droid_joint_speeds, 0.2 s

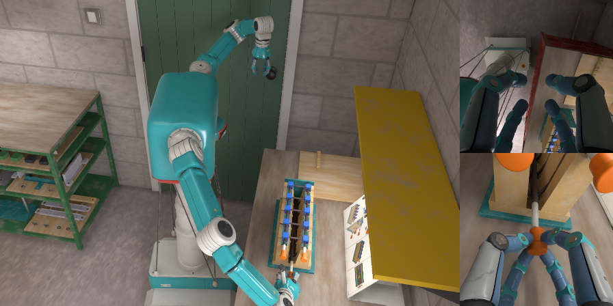R joints 31 72 -65 42 -11 84 172, 405 -529 48, 28 84 -46, 77 -48 -41, 15, tips 0 -14 123, 16 0 123, 0 14 123, -13 0 122. L joints 87 82 -40 121 -56 114 115, 313 302 413, 0 0 -100, 70 71 0, 34, tips 0 23 123, 24 0 123, 0 -24 123, -24 0 124. Torso joints 451. Base. Camera 191 -1390 1287, 0 78 -62, 100 2 1

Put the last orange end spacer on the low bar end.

[-0.01, 0.00, 0.01, 0.02, 0.00, -0.01, 0.01, 1.00, 0.000, 0.000, -0.005, -0.003, 0.000, -0.005, 0.000, -0.005, 0.000, 0.000, 0.000, 0.000, 0.00, 0.00, 0.00, 0.00, 0.00, 0.00, 0.00, 0.74, 0.000, 0.000, 0.000, 0.000, 0.000, 0.000, 0.000, 0.000, 0.000, 0.000, 0.000, 0.000, 0.000, 0.000, 0.000, 0.00]
